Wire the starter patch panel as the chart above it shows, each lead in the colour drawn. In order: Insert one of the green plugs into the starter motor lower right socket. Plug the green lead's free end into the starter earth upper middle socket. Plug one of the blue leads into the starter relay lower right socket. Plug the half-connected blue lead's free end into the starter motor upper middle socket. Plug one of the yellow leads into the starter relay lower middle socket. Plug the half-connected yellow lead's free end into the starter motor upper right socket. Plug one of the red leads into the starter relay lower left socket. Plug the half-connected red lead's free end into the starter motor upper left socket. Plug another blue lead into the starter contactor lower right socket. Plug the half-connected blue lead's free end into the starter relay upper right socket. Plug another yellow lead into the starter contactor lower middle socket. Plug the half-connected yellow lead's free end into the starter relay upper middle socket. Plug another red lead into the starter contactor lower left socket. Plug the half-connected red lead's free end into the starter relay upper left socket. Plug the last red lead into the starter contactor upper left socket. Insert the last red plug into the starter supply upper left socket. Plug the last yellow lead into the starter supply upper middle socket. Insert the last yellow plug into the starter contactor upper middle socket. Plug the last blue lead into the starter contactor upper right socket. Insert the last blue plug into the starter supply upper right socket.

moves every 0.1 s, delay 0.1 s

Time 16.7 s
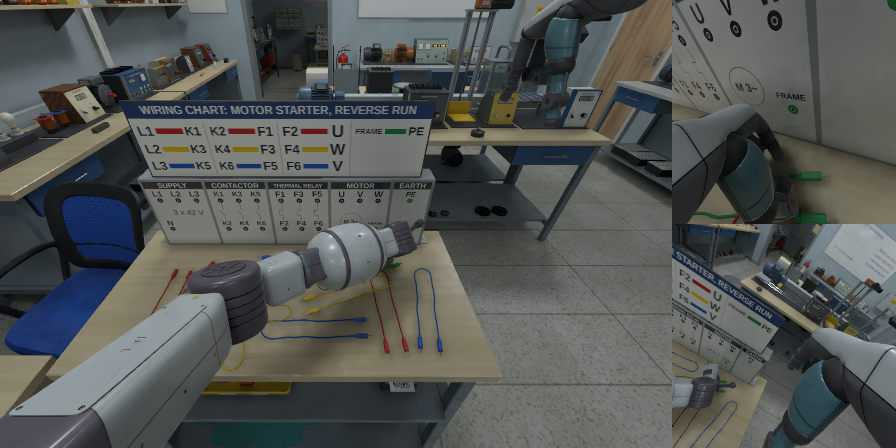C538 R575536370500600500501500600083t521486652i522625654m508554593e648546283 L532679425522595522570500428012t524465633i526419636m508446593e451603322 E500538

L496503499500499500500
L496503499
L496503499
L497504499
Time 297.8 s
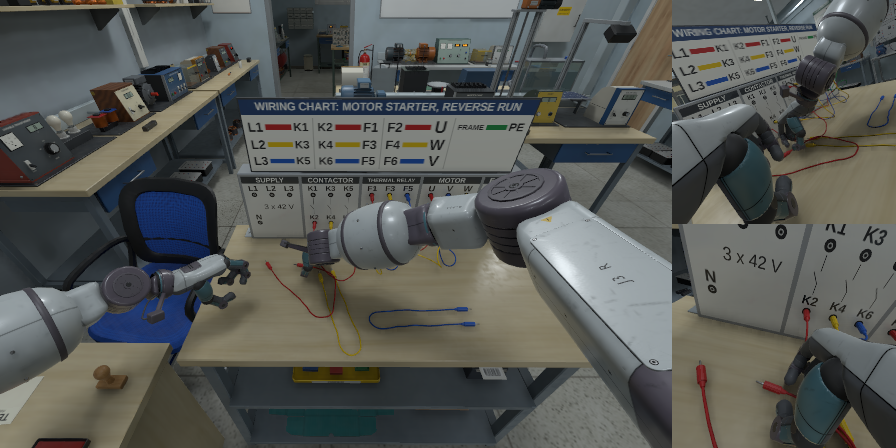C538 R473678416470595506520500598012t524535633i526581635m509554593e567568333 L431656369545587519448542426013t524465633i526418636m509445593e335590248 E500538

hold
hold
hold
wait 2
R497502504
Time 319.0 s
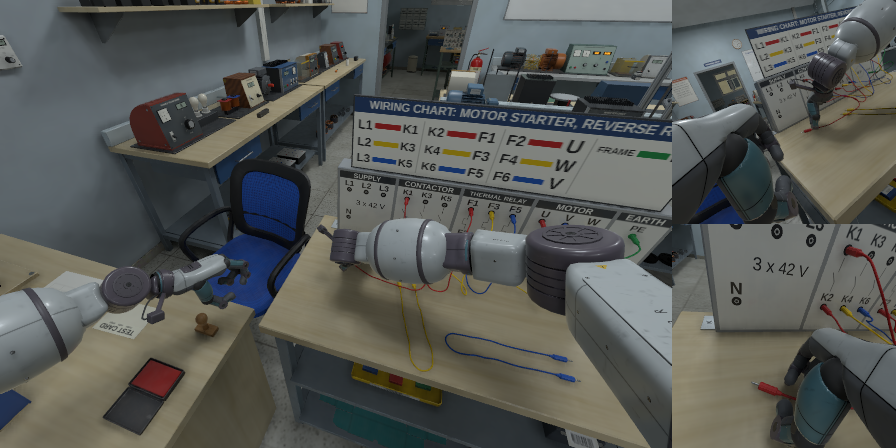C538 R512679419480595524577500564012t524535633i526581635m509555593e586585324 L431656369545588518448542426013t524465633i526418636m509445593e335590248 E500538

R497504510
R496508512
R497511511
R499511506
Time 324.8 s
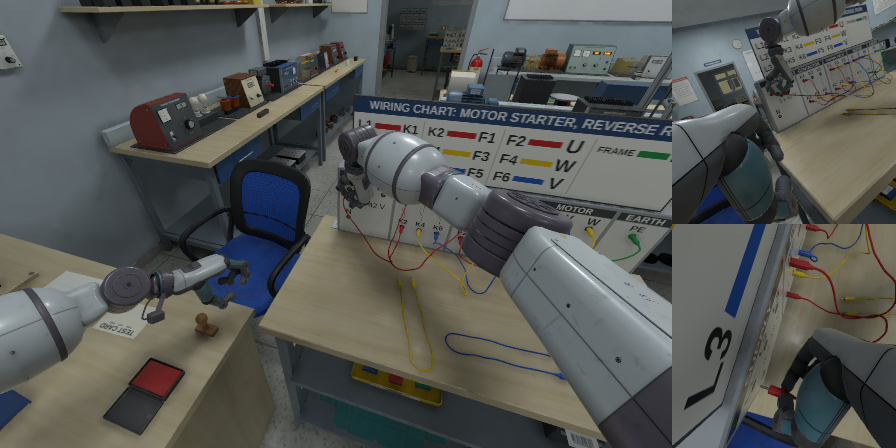C538 R505635453448569551563571469000t525543632i527569635m509556579e563575332 L431656369545588518448542426013t524465633i526418636m509445593e335590248 E500538

R501501504
R501500505501499499500
R502500505
R502500505500500500500t502509496i502491495
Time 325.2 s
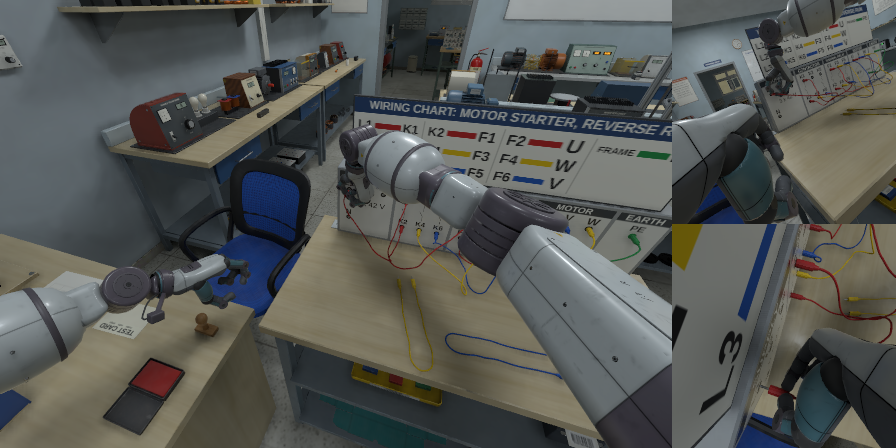C538 R505635455448569551564571471000t525543632i527569635m509556579e561574332 L431656369545588518448542426013t524465633i526418636m509445593e335590248 E500538

R502501505t502511495i502489494
R502501504t502508497i502492496
Rt502510496i502490495
Rt502512495i502488493
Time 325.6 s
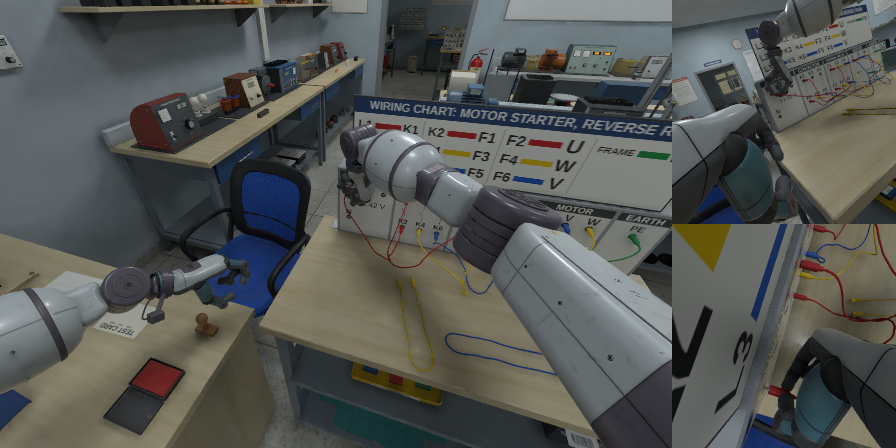C538 R506635456448568551564571470000t524543632i528569635m509556579e560574333 L431656369545588518448542426013t524465633i526418636m509445593e335590248 E500538

R501501501t503514494i503486492
Rt503516492i503485490
Rt504517491i503483489
Rt503518490i498481487
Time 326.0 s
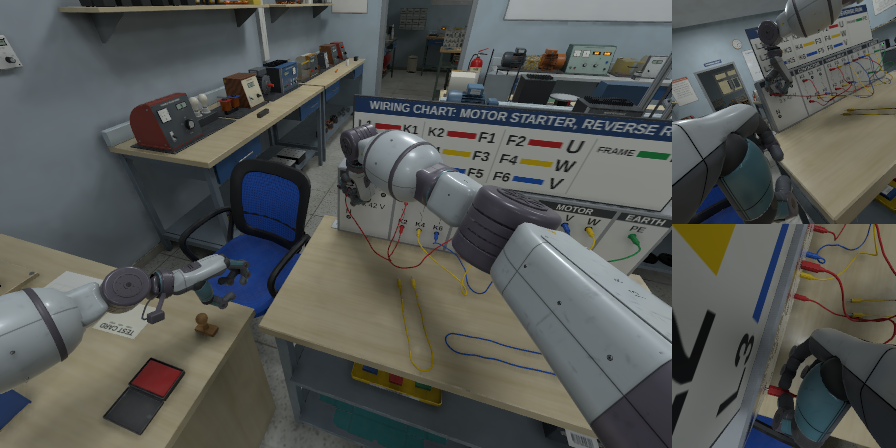C538 R506636456448569551564571470000t525544633i533569636m509556579e560574333 L431656369545588518448542426013t524465633i526418636m509445593e335590248 E500538

Rt505520489i501480487
Ri504480488
hold
hold
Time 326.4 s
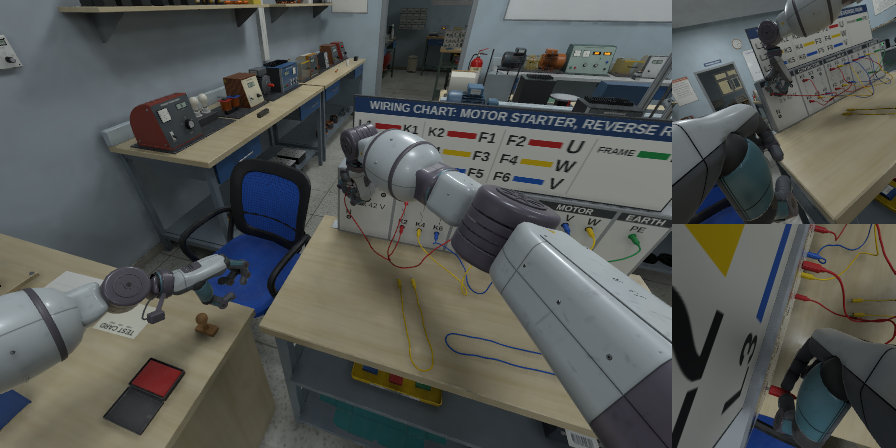C538 R506635457448568551564571471000t524544633i527568636m509556579e559574333 L431656369545588518448542426013t524465633i526418636m509445593e335590248 E500538

hold
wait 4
R501501500500501500500t504522488i505479485
R501501502501502499500
R502500504502503499500
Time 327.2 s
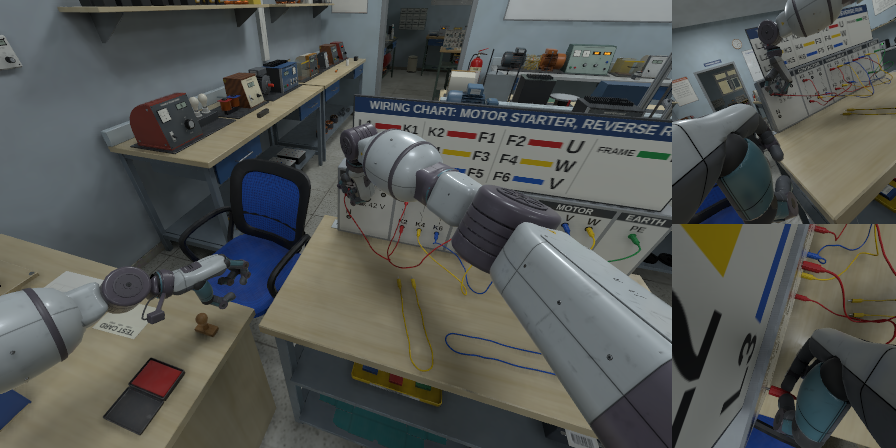C538 R506635457448568552564571470000t523544633i527568636m509556579e559574333 L431656369545588518448542426013t524465633i526418636m509445593e335590248 E500538

R503500505502503499500
R503500506502503499500
R503500507503503499500
R504500507503503499500
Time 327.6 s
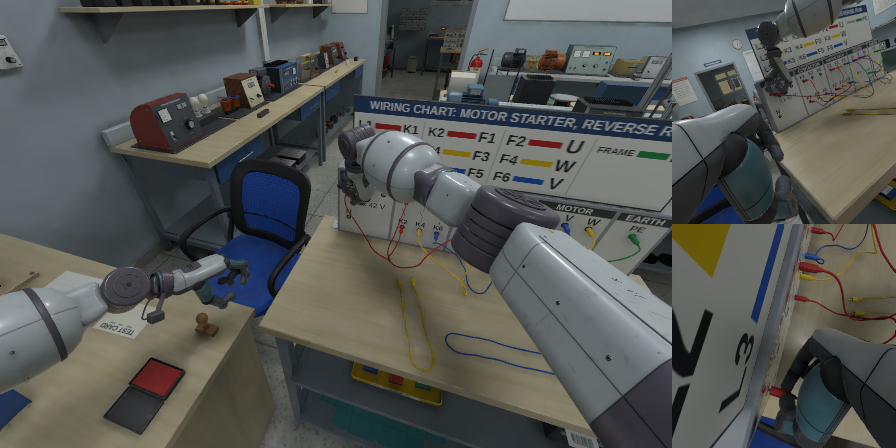C538 R506635458452568556564570470000t522544633i527569636m509556579e559574333 L431656369545587519448542426013t524465633i526418636m509445593e335590248 E500538

R504501507
R505500509
R505501510
R506501511
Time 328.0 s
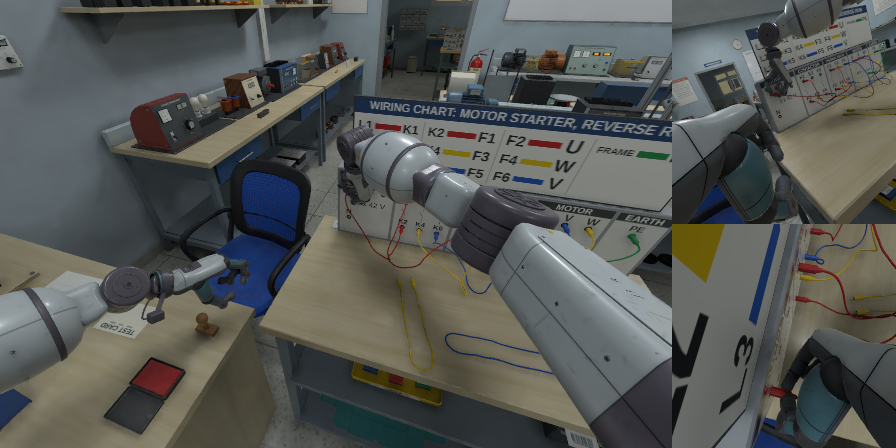C538 R507635460453567558564571470000t521544632i527569636m509556579e559574334 L431655369545587519448543426013t524465633i526418636m509445593e335590249 E500538

R507502512
R500503502
R500503501
hold
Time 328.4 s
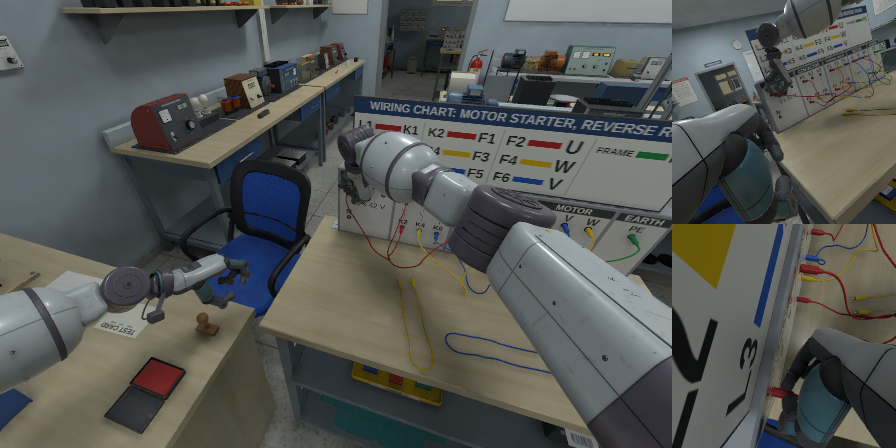C538 R507635460454567558564571471000t520544632i527569636m509556579e559574333 L431656369545587519448542426013t524465633i526418636m509445593e336590249 E500538

hold
hold
R501502502
R500502501
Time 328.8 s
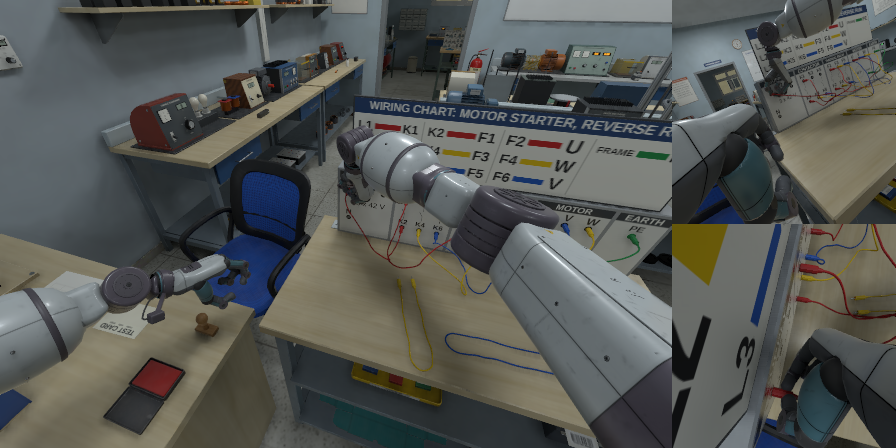C538 R507635460453567558564571471000t520544632i527569636m509556579e559574333 L431656369545587519448542426013t524465633i526418636m509445593e335590249 E500538

R500502500
R500502499
hold
hold
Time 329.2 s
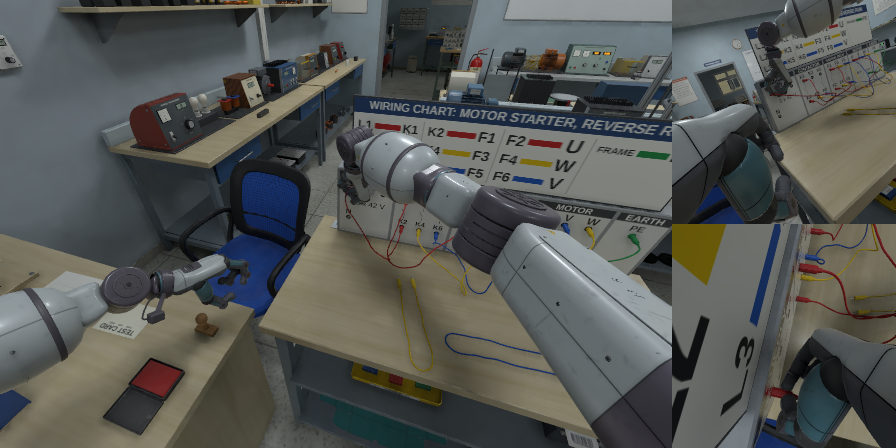C538 R506635459453567558564571471000t521544632i527569636m509556579e560574333 L431656369545588518448542426013t524465633i526418636m509445593e335590248 E500538

R500502500499500500500t505516492i504483489
Rt501506498i501494497
Rt500499500i500501500
R501500497
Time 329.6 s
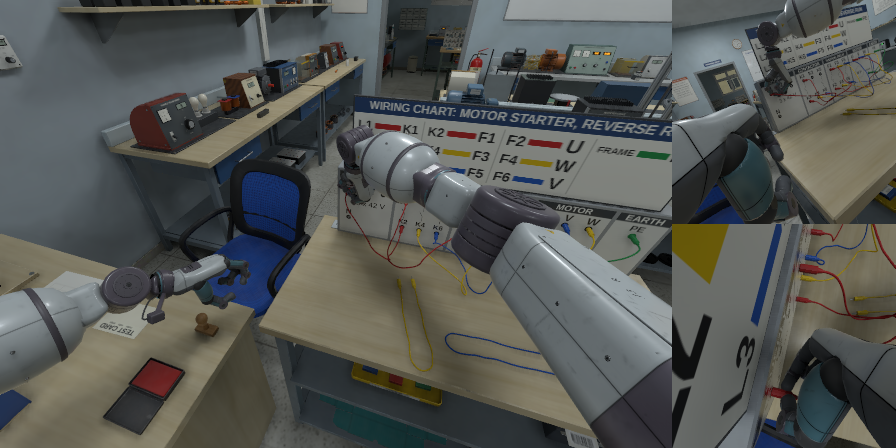C538 R507635459453567558565570470000t520543633i527569636m509556579e559574333 L431656369545588518448542426013t524465633i526418636m509445593e335590248 E500538

R501496488
R502491476t500499500i500501500
R500488460t500497500i500503500
R496488446t501493500i499509499m500499505
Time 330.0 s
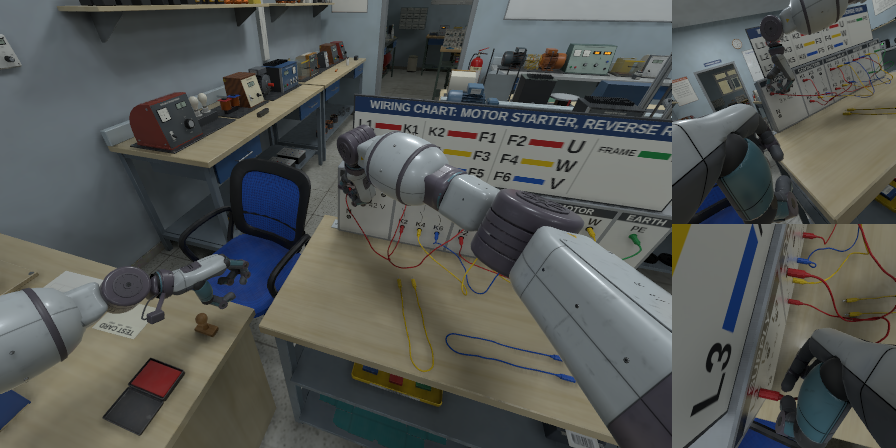C538 R507632449454567558565570470001t521542633i527571637m509556579e573575330 L431656369545587518448542426013t524465633i526418636m509445593e335590248 E500538

R490492437498498498500t502491500i498511499m500500507
R486495435496497495500t503494500i499508499m500500507
R482498434495496492500m500500507
R481499434494496490500t501501501m500499506
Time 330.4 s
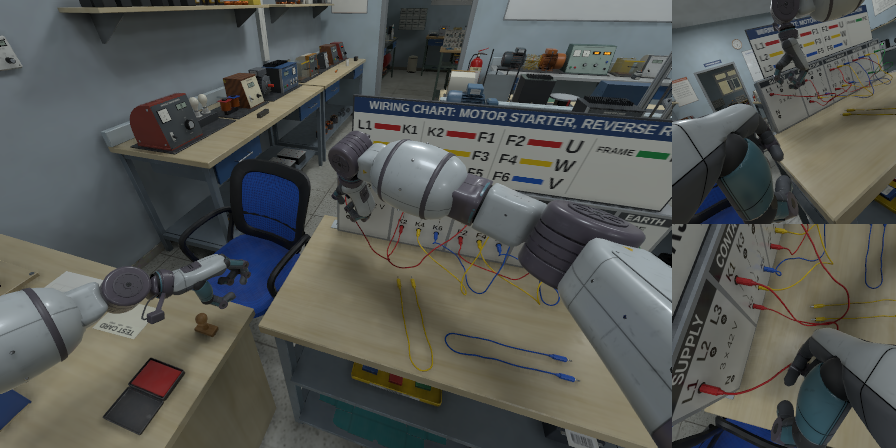C538 R502630423457572555570565470014t524534633i526581635m509556587e587577326 L431656369545587518448542426013t524465633i526418636m509445593e335590248 E500538

R482500434494496489500m500499505
R483499435494495489500m500499504
R490505435494495488500
R498511436494495488500t501500500e504489501
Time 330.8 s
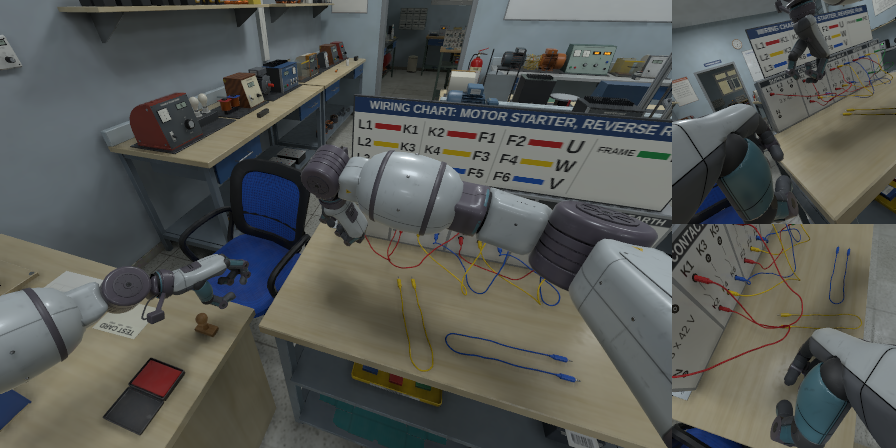C538 R496630395467581548581551471012t523535634i526581635m509554593e588576326 L431656369545587518448542426013t524465633i526418636m509445593e335590248 E500538

R514523444494495488500e511475501 L500500500
R529531455494496488500e517478498
R541539464494496488500e519483496
R545543470494496488500e519493494
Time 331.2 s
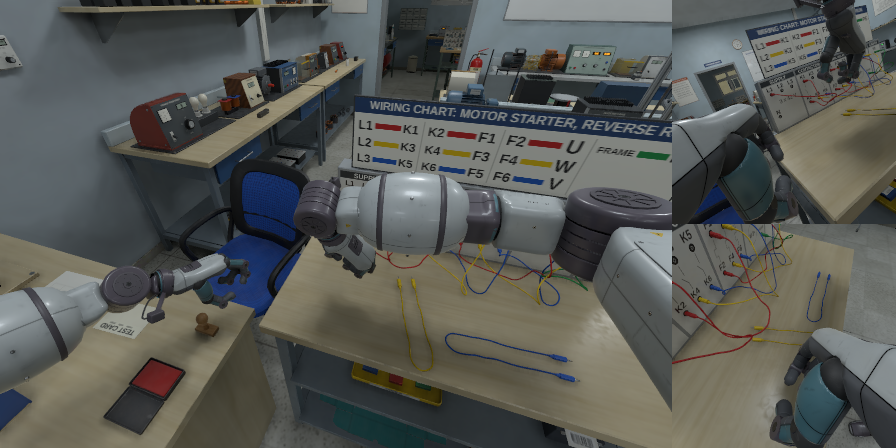C538 R505641377477588541589536473012t524535634i526581635m509554593e593570325 L431656369545587518448542426013t524465633i526418636m509445593e335590248 E500538

R547540475494496487500
R547542476494496487500
R547543482496496488500
R546544492497496488500
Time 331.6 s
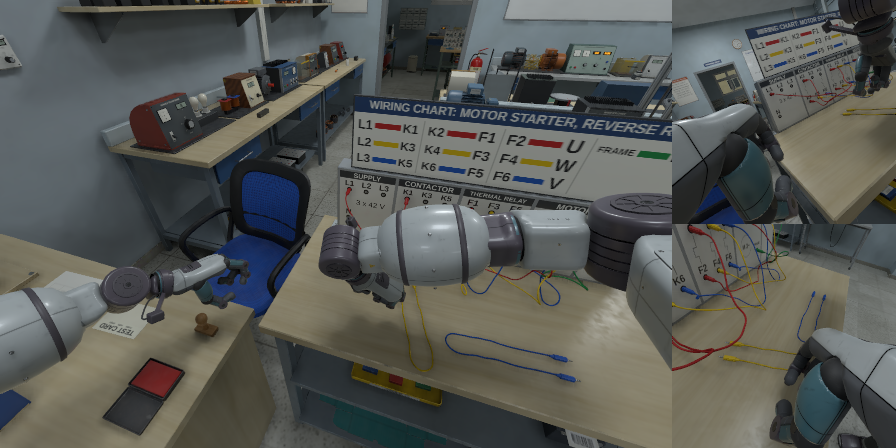C538 R527661365492594534596516477012t524535634i526581635m509554593e603571320 L431656369545587518448542426013t524465633i526418636m509445593e335590248 E500538

R539540514497497489500
R531536536497497490500
R523526550498498493500
R517518550499499495500
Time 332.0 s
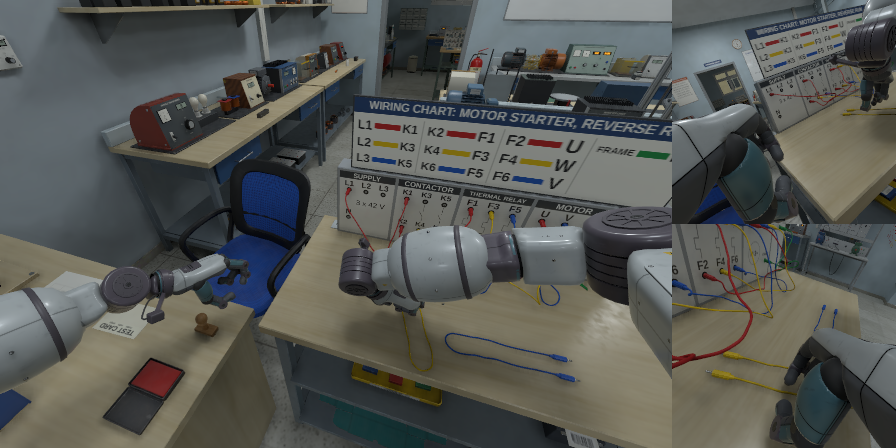C538 R542676376504596529598502481012t524535634i526581635m509554593e600575321 L431655369545588518448542426013t524465633i526418636m509445593e335590248 E500538

R512509542
R509504529
R505500516
hold
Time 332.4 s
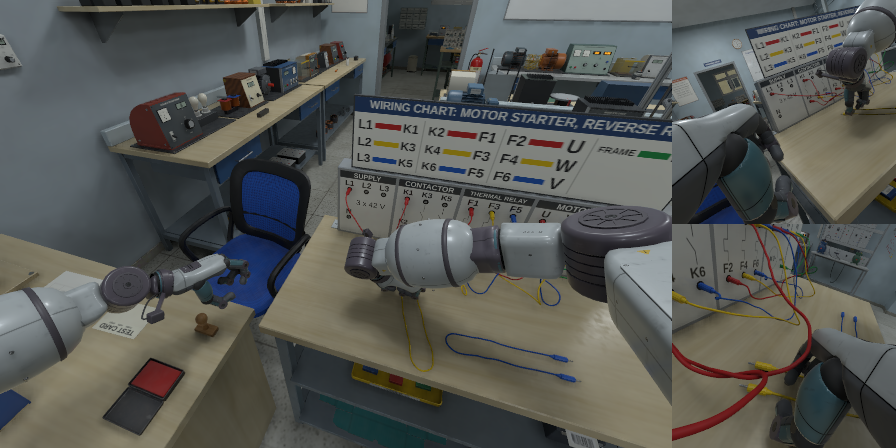C538 R547679389506596529598500481012t524535634i526581635m509554593e596576322 L431655369545588518448542426013t524465633i526418636m509445593e335590248 E500538

hold
hold
hold
hold
R500501505
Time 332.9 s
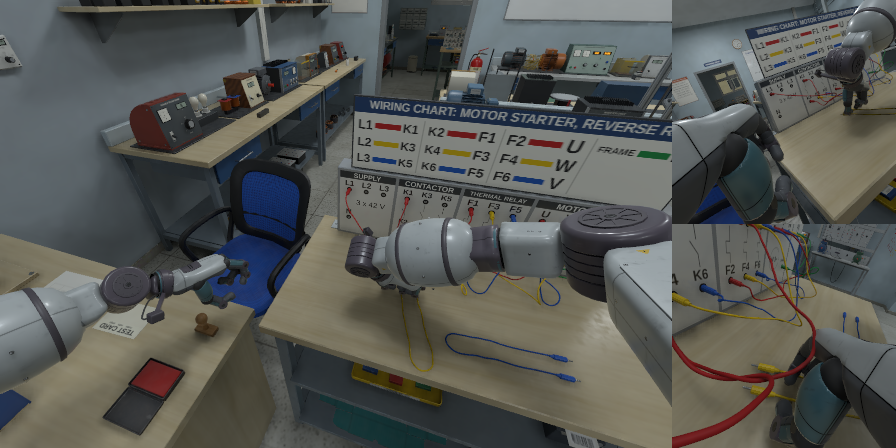C538 R546678390506595529598500481012t524535634i526581635m509554593e596576322 L431656369545588518448542426013t524465633i526418636m509445593e335590248 E500538

R501501511
R501501515
R500501517
R501502518500501500500
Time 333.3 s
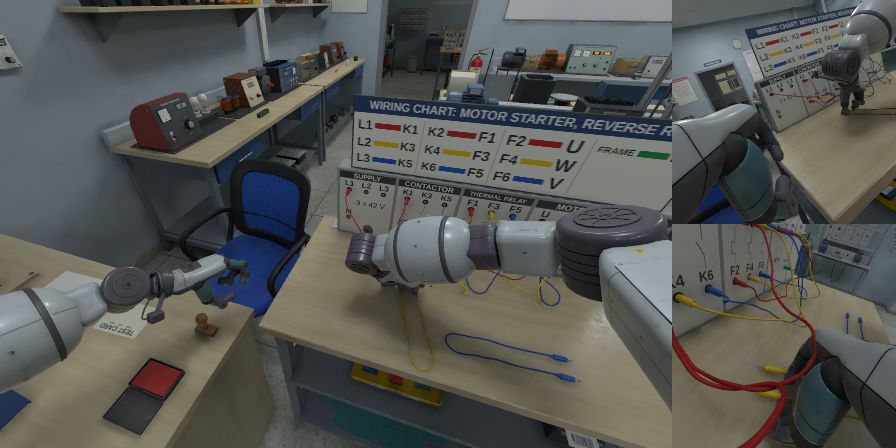C538 R547679394506595529598500481012t524535634i526581635m509554593e593576324 L431656369545588518448542426013t524465633i526418636m509445593e335590248 E500538

R501502518
R501501517500501500500
R501501517
R502503516501501500500
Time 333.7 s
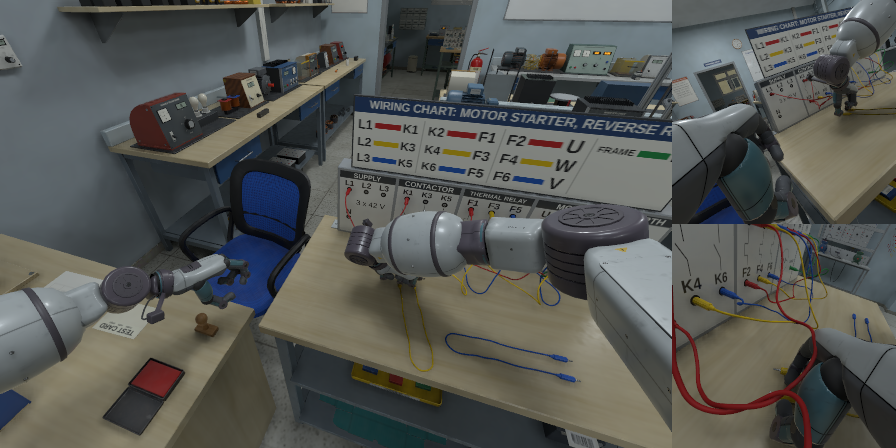C538 R547679402506596529598500479012t524535634i526581635m509554593e589577325 L431655369545588518448542426013t524465633i526418636m509445593e335590248 E500538

R501506514501501500500
R500509506500501500500
R500510497500501500500
R499508488
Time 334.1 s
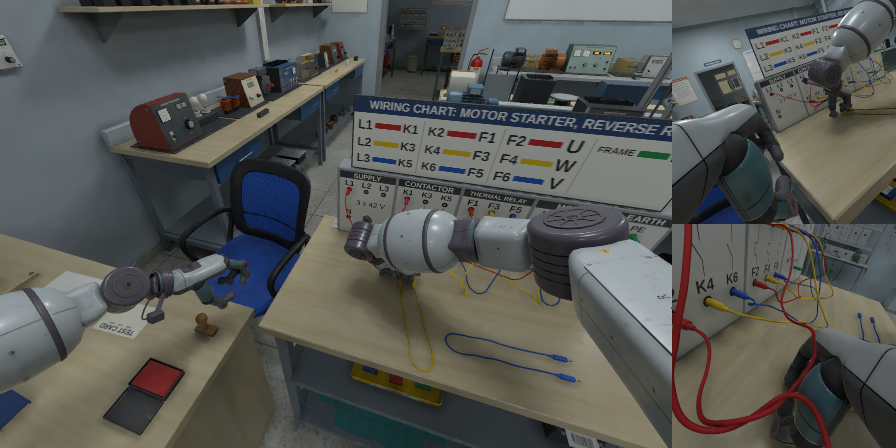C538 R547682406507596529598500478012t524535634i526581635m509554593e586579325 L431656369545588518448542426013t524465633i526418636m509445593e335590248 E500538

R499503484
R500501483
R500502484500501500500t499500500
R499502487
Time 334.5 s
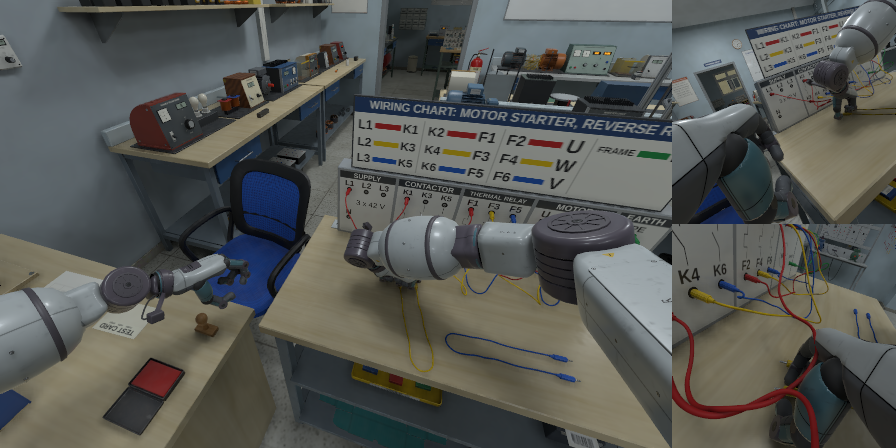C538 R547684400507595530597500477012t525535633i526581635m509554593e589580324 L431655369545588518448542426013t524465633i526418636m509445593e335590248 E500538

R499501491
R500501495
hold
hold
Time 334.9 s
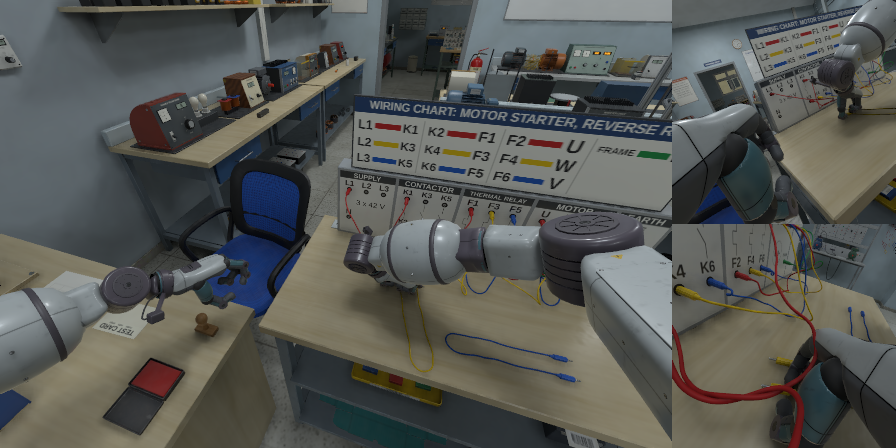C538 R547684396507595530597500477012t525536633i526581635m509554593e591580324 L431656369545587518448542426013t524465633i526418636m509445593e335590248 E500538

Rt499499500
Rt499500500i500499500
Rt499504500i500495500
hold
Ri501495500
Ri500495500
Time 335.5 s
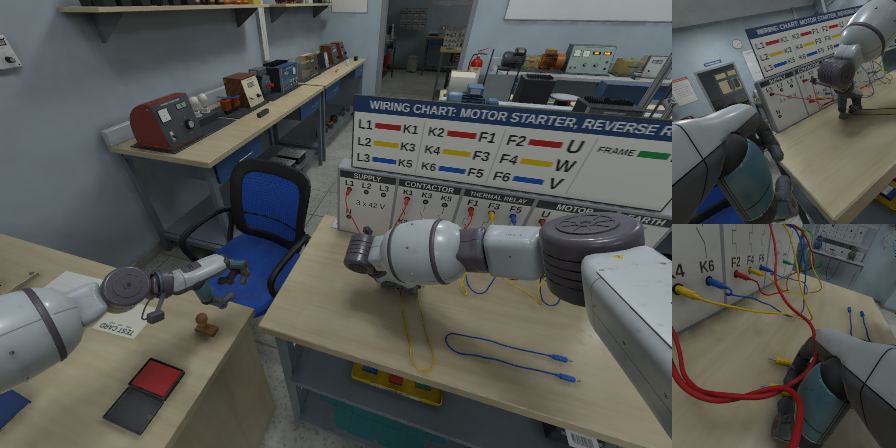C538 R547684396507595529597500477006t524539633i526576635m509554593e591580324 L431656369545588518448542426013t524465633i526418636m509445593e335590248 E500538

Ri500495500
Rt500502500i500495500
Rt500503500i500495500
Rt500504501i500495500
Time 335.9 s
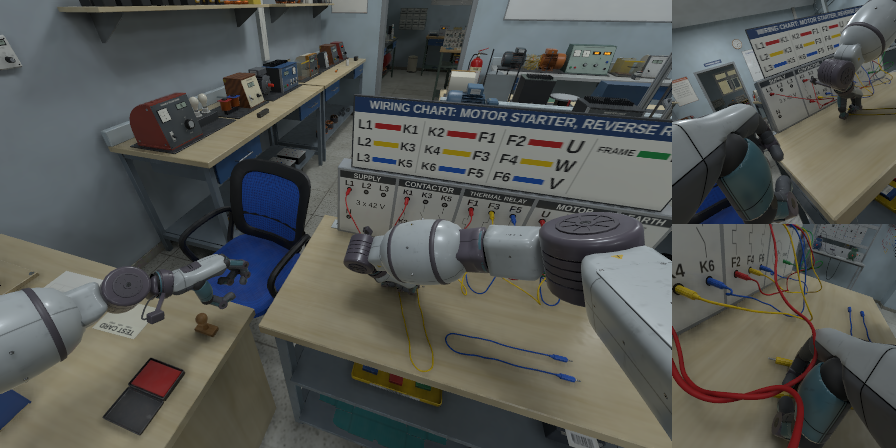C538 R547684396507595529597500477002t524540633i527571635m509554593e591580324 L431656369545588518448542426013t524465633i526418636m509445593e335590248 E500538

Rt501502500i501497499
Rt501509496i502491495m500500497
Rt502516493i503485491m500499496
Rt502518492i503483490
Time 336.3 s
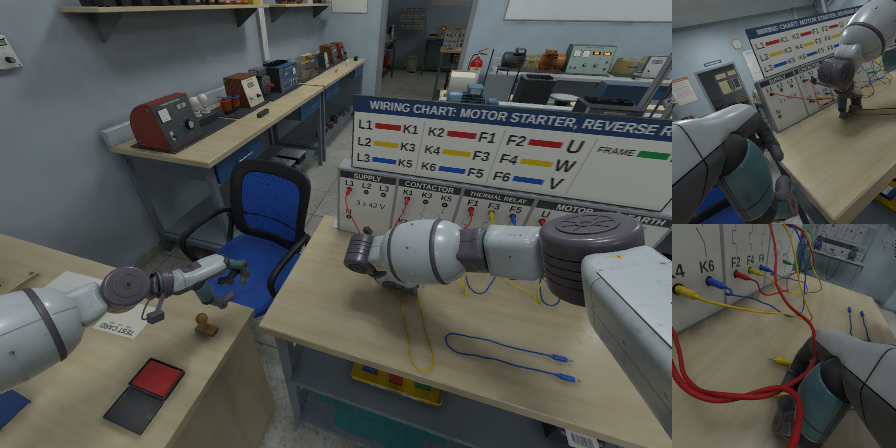C538 R547684396507595529597500477000t524542633i528568635m509554591e591580324 L431656369545588518448542426013t524465633i526418636m509445593e335590248 E500538

Rt502517492m500500496
Rt502517492m500500496
Rm500500496
Rm500500496
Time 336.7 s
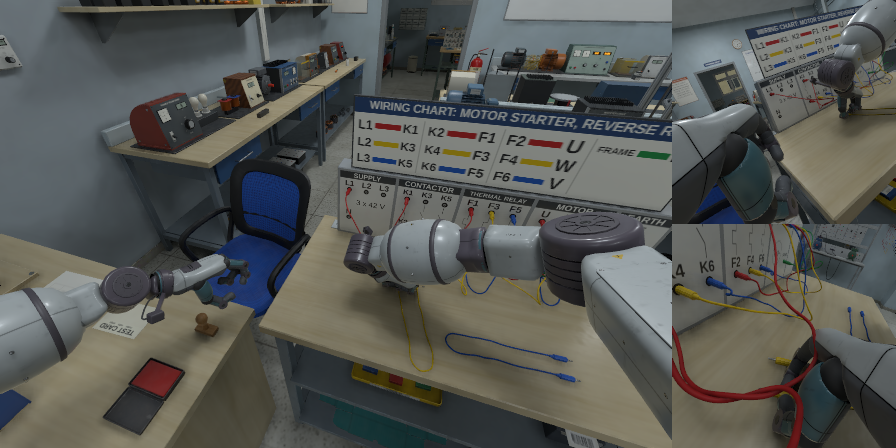C538 R547684396507595529597500477000t524542633i529568635m509554586e591580324 L431655369545587518448542426013t524465633i526418636m509445593e335590248 E500538

R500501500
R500496497m500500496
R498490492e505490500
R495486482t502516492i502485491m500500497
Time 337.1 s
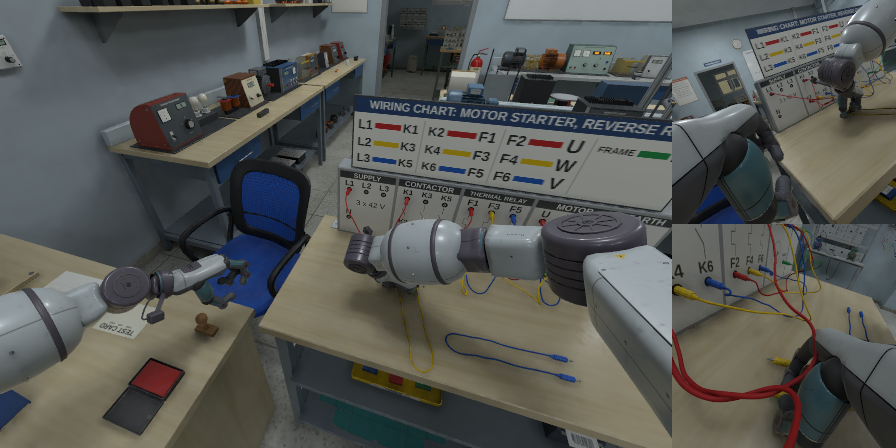C538 R546682394507595529597500477000t524542633i529568635m509554581e592578323 L431656369545588518448542426013t524465633i526418636m509445593e335590248 E500538

R493486472500500501500t502512494i501489494m500501497
R492491463500501503500
R491491463500501504500t502514494i503487493m500502498
R489489464500501505500t502516493i503486492
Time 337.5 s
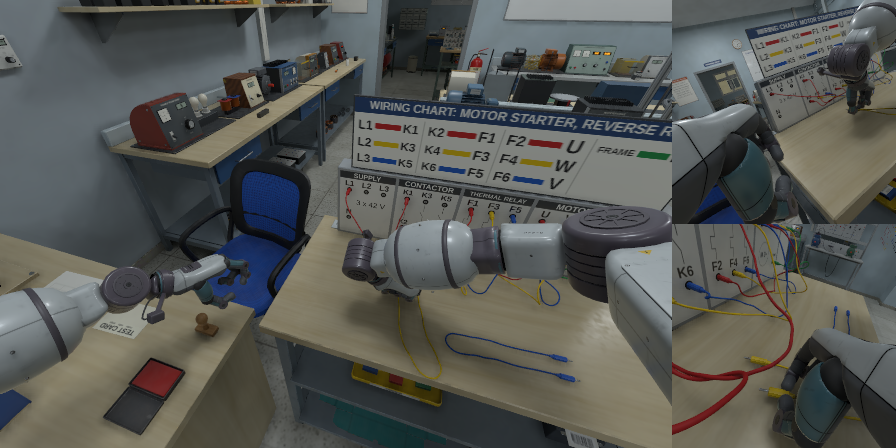C538 R543677381504595530597503476000t524542633i530568635m509555578e599576321 L431656369545587518448542426013t524465633i526418636m509445593e335590248 E500538

R488487466500502506500t502517492i501484491m500501500
R485481471500503507500t503518490i499484490
R483475478500502508500t503517491
R482469486500502508500
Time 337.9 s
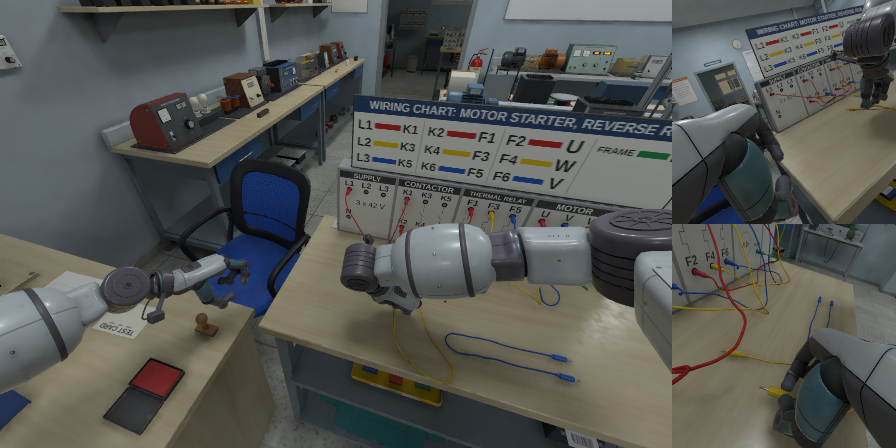C538 R536669369496595532596513474000t524543633i527568636m509556578e605574318 L431656369545587518448542426013t524465633i526418636m509445593e335590248 E500538

R482467493500502508500
R482465500501503508500
R483465503501502508500
R483465504501502508500t502515492i503485490
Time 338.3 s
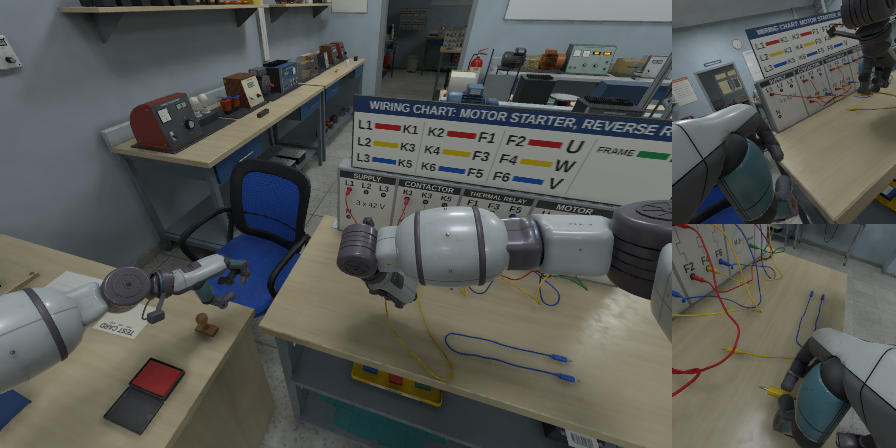C538 R529655368486593534593524471000t524543633i527568636m509556578e608569318 L431656369545587518448542426013t524465633i526418636m509445593e335590248 E500538

R483465505501502508500t502511495i503488493m500500499
R483466509501502508500t501508497i501491495e501485502
R483468513501502508500
R485472521502502508500t501508496
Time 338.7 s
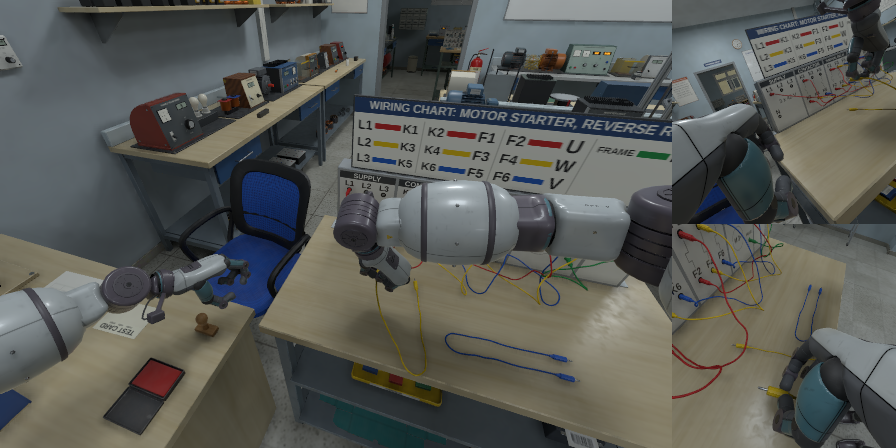C538 R521640372476590536588535469000t524543634i527568636m509556578e608563319 L431656369545587518448542426013t524465633i526418636m509445593e335590248 E500538

R487478527502502508500i502492495m500500501
R490485534502502508500
R493491537502502508500t502509496i502491494
R496497539503502508500t502511495i502489493
